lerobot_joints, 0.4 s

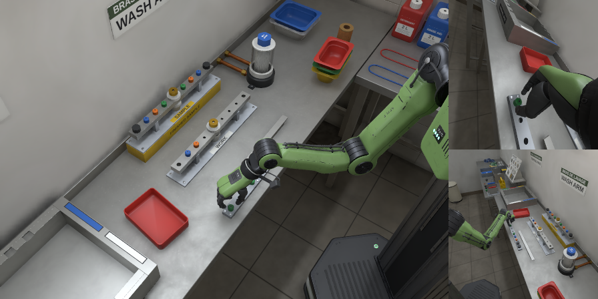R joints 22 -5 86 -72 -7, 605 -109 46, 0 0 -100, 99 13 0, 17, tips 15 24 124, 15 69 125, 6 43 74, -10 40 66. Torso joints 776. Base. Camera 736 567 1183, -10 -61 -79, -99 14 1
{"j1.pos": 22.5, "j2.pos": -4.7, "j3.pos": 86.3, "j4.pos": -72.3, "j5.pos": -7.4, "grip.pos": 18, "thumb_x.pos": 14.5, "thumb_y.pos": 24.1, "thumb_z.pos": 124.0, "index_x.pos": 15.4, "index_y.pos": 69.4, "index_z.pos": 125.4, "middle_x.pos": 6.1, "middle_y.pos": 43.3, "middle_z.pos": 73.9, "ring_x.pos": -10.0, "ring_y.pos": 40.3, "ring_z.pos": 66.1, "t1.pos": 776.1, "forward.pos": 0.0, "left.pos": 0.0, "turn_left.pos": 0.0}

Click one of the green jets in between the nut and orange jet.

{"j1.pos": 21.9, "j2.pos": -4.7, "j3.pos": 84.3, "j4.pos": -69.6, "j5.pos": -7.4, "grip.pos": 18, "thumb_x.pos": 14.7, "thumb_y.pos": 23.7, "thumb_z.pos": 124.0, "index_x.pos": 15.0, "index_y.pos": 69.2, "index_z.pos": 125.3, "middle_x.pos": 6.1, "middle_y.pos": 43.3, "middle_z.pos": 73.9, "ring_x.pos": -10.0, "ring_y.pos": 40.3, "ring_z.pos": 65.5, "t1.pos": 776.1, "forward.pos": -0.2, "left.pos": 0.0, "turn_left.pos": 0.0}
